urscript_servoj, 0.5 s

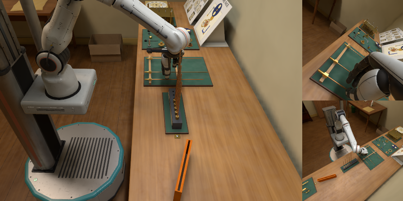R joints 3 23 102 20 76 -138, 573 105 56, 2 0 -100, -3 100 -1, 9, tips 21 51 177, 33 82 178, 9 82 178, -14 57 94, -30 55 85. Torso joints 430. Base. Camera 497 -870 743, 0 74 -67, 100 1 1
servoj([0.0501, 0.4049, 1.7727, 0.3460, 1.3336, -2.4102])
rq_move(238)
set_thumb([0.021, 0.051, 0.177])
set_index([0.033, 0.082, 0.178])
set_middle([0.009, 0.082, 0.178])
set_ring([-0.014, 0.057, 0.094])
set_little([-0.030, 0.055, 0.085])
set_torso([0.430])
set_base([0.000, 0.000, 0.0000])

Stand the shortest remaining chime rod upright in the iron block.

servoj([0.0488, 0.4491, 1.7851, 0.3760, 1.2939, -2.4462])
rq_move(245)
set_thumb([0.021, 0.055, 0.177])
set_index([0.033, 0.080, 0.178])
set_middle([0.009, 0.080, 0.178])
set_little([-0.030, 0.056, 0.084])
